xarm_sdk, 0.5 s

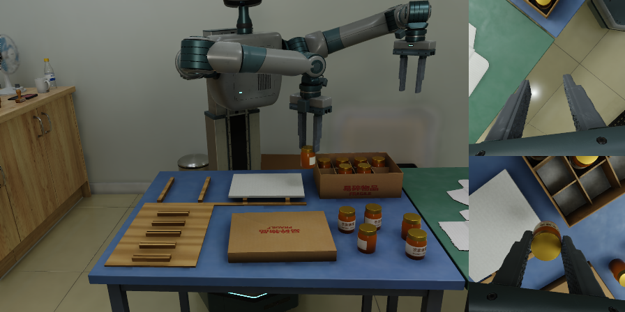R 565 -33 171, -1 -1 -100, 95 32 -1, 42. L 544 411 299, 0 0 -100, -96 -28 0, 47. Base. Camera 1588 -747 603, -86 38 -35, 42 91 -5
right.set_servo_cartesian([564.9, -32.9, 171.2, -179.5, 0.2, 108.6])
right.set_gripper_position(280)
left.set_servo_cartesian([544.4, 410.9, 299.2, 179.9, 0.1, -74.0])
left.set_gripper_position(315)
base.move(0.0, 0.0, 0.0)

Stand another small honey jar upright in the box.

right.set_servo_cartesian([536.3, 66.6, 162.2, -179.5, -0.1, 91.3])
right.set_gripper_position(198)
left.set_servo_cartesian([544.3, 410.9, 299.3, 180.0, 0.1, -74.0])
base.move(0.0, 0.1, 0.0)
